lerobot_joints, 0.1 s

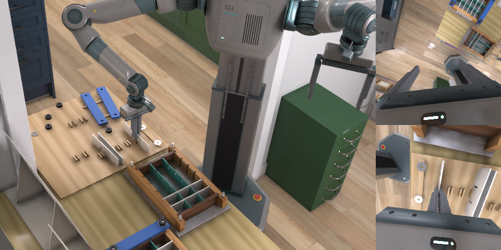R joints 66 64 -116 128 48 -62 22, 351 -336 904, 0 0 -100, 82 -57 0, 3. L joints 138 48 -120 92 -60 97 -143, 576 358 1454, 0 0 -100, 0 -100 0, 128. Torso joints 924. Base. Camera 1837 225 2320, -74 -17 -65, -28 96 7
{"right_j1.pos": 66.0, "right_j2.pos": 64.1, "right_j3.pos": -115.8, "right_j4.pos": 128.1, "right_j5.pos": 48.1, "right_j6.pos": -62.4, "right_j7.pos": 22.2, "right_grip.pos": 3, "left_j1.pos": 137.8, "left_j2.pos": 47.7, "left_j3.pos": -120.3, "left_j4.pos": 91.5, "left_j5.pos": -59.6, "left_j6.pos": 96.9, "left_j7.pos": -142.7, "left_grip.pos": 100, "t1.pos": 924.0, "forward.pos": 0.0, "left.pos": 0.0, "turn_left.pos": 0.0}

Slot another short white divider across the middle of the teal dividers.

{"right_j1.pos": 67.3, "right_j2.pos": 65.0, "right_j3.pos": -115.4, "right_j4.pos": 129.8, "right_j5.pos": 49.4, "right_j6.pos": -63.7, "right_j7.pos": 21.8, "right_grip.pos": 0, "left_j1.pos": 137.8, "left_j2.pos": 47.7, "left_j3.pos": -120.3, "left_j4.pos": 91.6, "left_j5.pos": -59.6, "left_j6.pos": 96.9, "left_j7.pos": -142.7, "left_grip.pos": 100, "t1.pos": 924.0, "forward.pos": 0.0, "left.pos": -0.1, "turn_left.pos": 0.0}
